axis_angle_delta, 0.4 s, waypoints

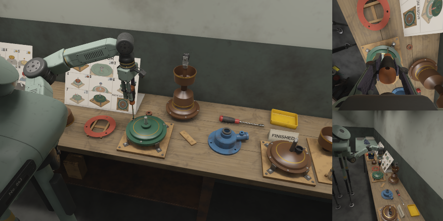R 663 -168 226, 0 -1 -100, 97 -24 0, 30. Base. Camera -224 -529 934, 74 16 -65, 22 -98 1

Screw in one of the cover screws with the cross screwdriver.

position: 0.0 0.0 0.4; rotation: 0.13 -0.01 0.99 2.0; gripper: 2.1
base: 0.0 0.0 0.0
